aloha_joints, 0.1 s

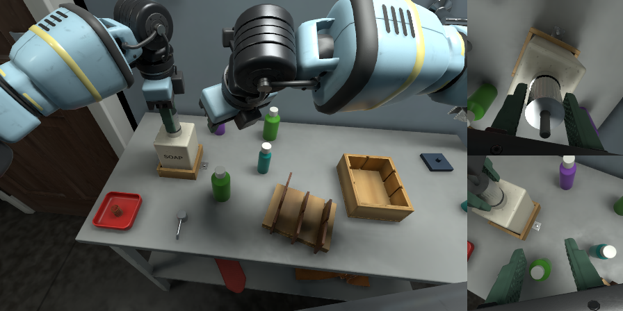R joints 121 28 -86 110 -111 80 61, 535 -42 218, 46 18 -87, 39 -92 1, 46. L joints 112 11 -76 62 -100 99 137, 616 77 167, 0 0 -100, 100 -4 0, 42. Torso joints 403. Base. Head -8 50. Camera 192 -11 523, 64 -9 -77, -14 -99 0
[1.957, 0.199, -1.331, 1.086, -1.749, 1.723, 2.395, 0.38, 2.106, 0.484, -1.506, 1.926, -1.941, 1.391, 1.071, 0.42, 0.403, 0.000, 0.000, 0.000, -0.139, 0.872]

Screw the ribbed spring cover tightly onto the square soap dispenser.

[1.947, 0.201, -1.315, 1.094, -1.765, 1.730, 2.759, 0.02, 2.106, 0.484, -1.506, 1.926, -1.941, 1.391, 1.071, 0.42, 0.403, 0.000, 0.000, 0.000, -0.139, 0.872]
